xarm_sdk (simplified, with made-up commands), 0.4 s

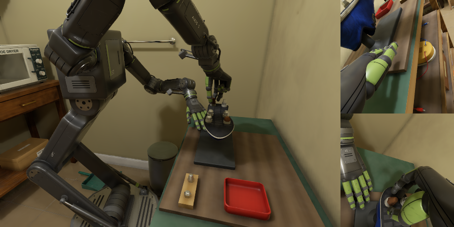R 496 -71 176, 0 1 -100, 65 76 1, 25, tips 15 27 125, 23 67 125, 6 67 125, -10 40 66, -21 40 59. L 431 38 -4, 5 -15 -99, -30 94 -16, 29, tips 56 -104 74, 26 -141 100, 5 -154 102, -18 -145 97, -40 -123 85. Base. Camera 364 -771 400, -5 92 -38, 100 5 -2
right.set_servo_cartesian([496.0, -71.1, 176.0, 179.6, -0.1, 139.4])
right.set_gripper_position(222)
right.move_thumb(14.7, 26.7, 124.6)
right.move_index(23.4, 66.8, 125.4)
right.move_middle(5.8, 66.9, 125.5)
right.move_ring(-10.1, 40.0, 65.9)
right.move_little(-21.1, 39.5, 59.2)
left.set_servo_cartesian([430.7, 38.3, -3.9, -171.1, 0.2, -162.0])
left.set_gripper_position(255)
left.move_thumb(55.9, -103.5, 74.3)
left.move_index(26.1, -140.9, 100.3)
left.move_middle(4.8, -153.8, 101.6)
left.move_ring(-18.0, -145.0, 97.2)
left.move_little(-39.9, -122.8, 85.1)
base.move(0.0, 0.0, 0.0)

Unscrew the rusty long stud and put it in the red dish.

right.set_servo_cartesian([495.5, -70.6, 175.1, 180.2, -0.2, 122.7])
right.set_gripper_position(220)
right.move_thumb(14.7, 26.9, 124.6)
right.move_middle(5.8, 66.8, 125.5)
right.move_ring(-10.2, 39.9, 65.9)
right.move_little(-20.9, 39.6, 59.1)
left.set_servo_cartesian([427.3, 42.4, -16.3, -175.3, -0.7, -162.1])
left.set_gripper_position(120)
left.move_index(26.3, -143.4, 96.9)
left.move_middle(5.2, -128.4, 122.6)
left.move_ring(-18.0, -144.9, 97.3)
left.move_little(-40.0, -122.7, 85.3)
